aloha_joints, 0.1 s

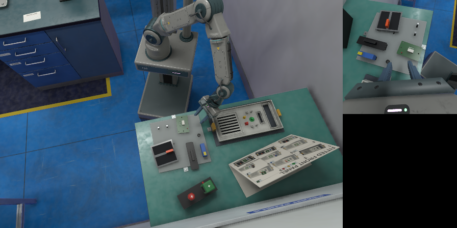R joints -76 41 -32 105 -19 44 -69, 454 311 108, 38 -40 -83, -73 -68 0, 43. Torso joints 543. Base. Camera 878 271 1176, -36 -10 -93, -19 98 -3
[-1.323, 0.721, -0.551, 1.827, -0.326, 0.774, -1.201, 0.39, 0.543, 0.000, 0.000, 0.000]

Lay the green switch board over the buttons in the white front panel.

[-1.277, 0.727, -0.578, 1.850, -0.275, 0.805, -1.144, 0.39, 0.543, 0.000, 0.000, 0.000]
